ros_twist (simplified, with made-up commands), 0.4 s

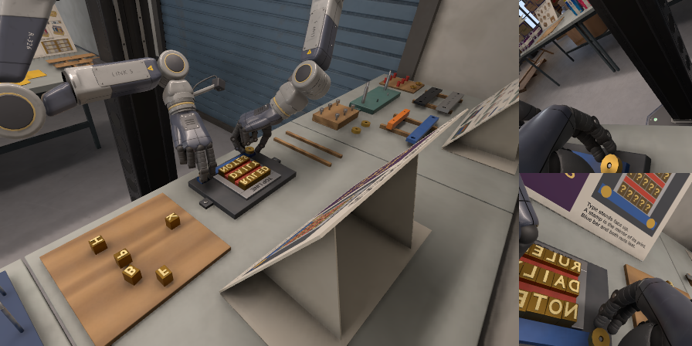R 311 -80 892, 8 -1 -100, 93 -35 8, 26, tips 16 27 124, 25 66 125, 3 70 126, -10 42 58, -22 41 52. L 317 76 889, -7 -6 -100, 77 63 -9, 25, tips 21 -28 124, 24 -69 125, 6 -68 125, -11 -43 56, -22 -42 51. Base. Camera 771 -429 1305, -52 62 -59, 75 66 5

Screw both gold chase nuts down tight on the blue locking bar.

right_twist: {linear: {x: 0.001, y: -0.003, z: 0.004}, angular: {x: -0.01, y: 0.00, z: 0.03}}
right_gripper: {position: 0.031}
right_thumb: {thumb_x: 0.000, thumb_y: 0.000, thumb_z: 0.000}
right_index: {index_x: -0.001, index_y: 0.002, index_z: 0.003}
right_middle: {middle_x: 0.004, middle_y: -0.006, middle_z: 0.001}
right_ring: {ring_x: 0.000, ring_y: -0.001, ring_z: 0.008}
right_little: {little_x: 0.001, little_y: -0.001, little_z: 0.010}
left_twist: {linear: {x: 0.000, y: -0.002, z: 0.005}, angular: {x: 0.00, y: 0.00, z: -0.02}}
left_gripper: {position: 0.029}
left_thumb: {thumb_x: -0.010, thumb_y: 0.006, thumb_z: 0.002}
left_index: {index_x: -0.002, index_y: 0.001, index_z: 0.000}
left_middle: {middle_x: 0.000, middle_y: -0.003, middle_z: 0.000}
left_ring: {ring_x: 0.001, ring_y: 0.006, ring_z: 0.018}
left_little: {little_x: 0.001, little_y: 0.006, little_z: 0.009}
cmd_vel: {linear: {x: 0.000, y: 0.000}, angular: {z: -0.002}}
